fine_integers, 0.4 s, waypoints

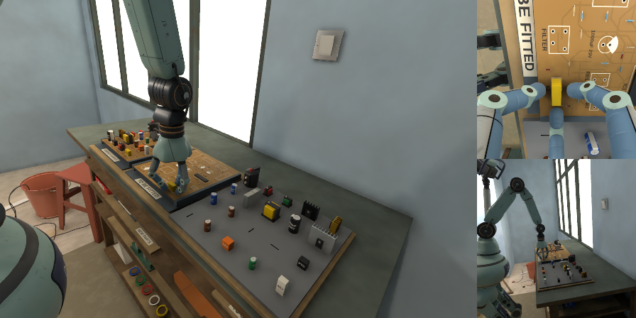R 354 67 853, 1 2 -100, 87 -50 0, 30, tips 0 -23 146, 20 11 146, -20 11 146. Base. Camera 64 -404 1197, 69 59 -42, 68 -73 9
35418,6655,85259,-27085,-15729,-329,2997,0,-2333,14634,1988,1141,14637,-1967,1135,14635,0,0,0

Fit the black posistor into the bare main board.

35715,4470,87562,-27085,-15730,-331,3100,0,-2313,14628,2050,1157,14621,-2016,1158,14634,-19,-10,1
